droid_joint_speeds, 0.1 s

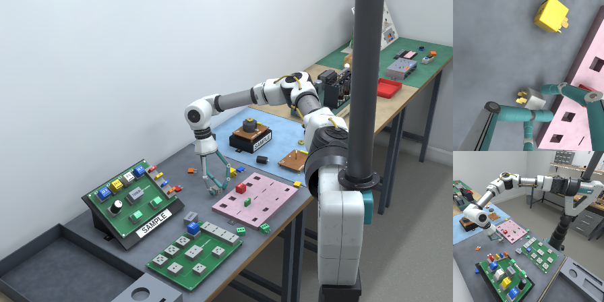R joints 104 82 -122 72 -75 83 26, 403 -567 16, -21 17 -96, -75 60 27, 48, tips 0 34 178, 25 14 200, -25 14 200. Torso joints 325. Base. Camera 147 977 1118, 12 -85 -52, -99 -13 -2

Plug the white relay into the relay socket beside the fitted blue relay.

[0.00, 0.00, 0.00, 0.00, 0.00, 0.00, 0.00, 0.74, 0.000, 0.000, 0.000, -0.049, -0.025, 0.000, 0.048, -0.024, -0.005, 0.000, 0.000, 0.000, 0.00]
